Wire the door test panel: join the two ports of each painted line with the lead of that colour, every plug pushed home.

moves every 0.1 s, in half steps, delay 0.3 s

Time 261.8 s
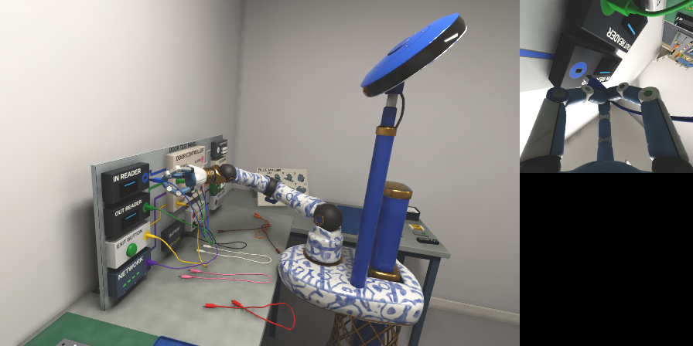C513 R424562468424500435565502424000t500491630i508501635m492501635e518592568

R488498505496502498500
R490498503
R492496498
R492496496
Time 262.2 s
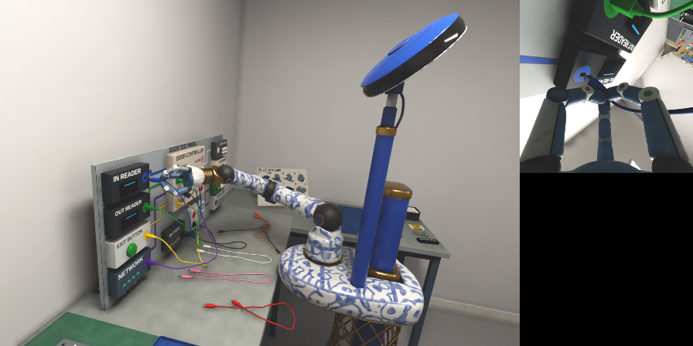C513 R421562469423498436564498423000t500491630i508501635m492501635e517594567

R492496496
R492496496
R492498500
R492500504
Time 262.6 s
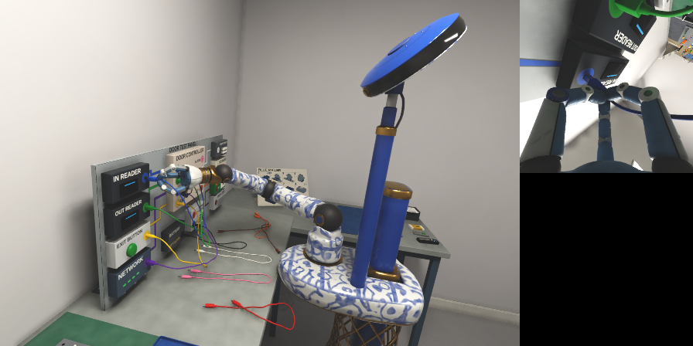C513 R419561469423498436564497423000t500491630i508501635m492501635e516594566

hold
R494500502
Rm527488474
hold
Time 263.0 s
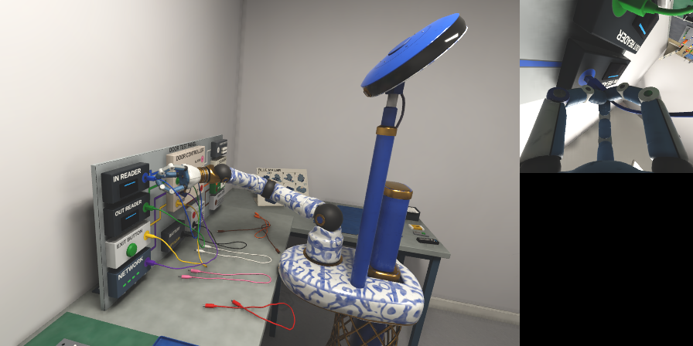C513 R418561469423497436564497423000t500492630i508501635m492501635e516593566

hold
hold
hold
R488502505
